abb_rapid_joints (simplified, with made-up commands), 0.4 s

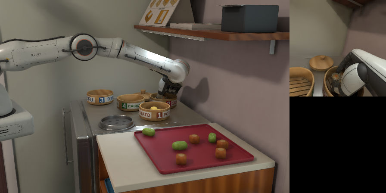R joints 21 74 38 38 85 -99, 835 -53 45, -6 50 -86, 79 56 27, 21, tips 21 37 177, 21 97 178, 9 62 93, -14 59 83, -31 58 75. Torso joints 536. Base. Camera -117 -1175 440, 59 77 -26, 79 -61 0
MoveAbsJ [21.2,73.6,37.6,37.6,85.3,-98.7], v10, fine, tool0;
g_MoveTo 21.4;
Set_thumb [21.0,36.9,176.7];
Set_index [21.5,96.7,178.3];
Set_middle [9.4,62.4,93.0];
Set_ring [-14.2,59.2,82.8];
Set_little [-30.7,57.7,75.0];
Set_torso [536.0];
Set_base [0.0,0.0,0.0];

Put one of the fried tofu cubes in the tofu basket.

MoveAbsJ [21.7,69.1,40.9,36.6,86.5,-98.3], v100, fine, tool0;
g_MoveTo 24.9;
Set_thumb [21.0,33.9,176.7];
Set_index [21.5,98.9,178.3];
Set_middle [8.5,61.5,103.5];
Set_ring [-14.2,57.2,91.8];
Set_little [-30.1,56.9,80.7];
Set_base [-0.1,-0.1,0.0];
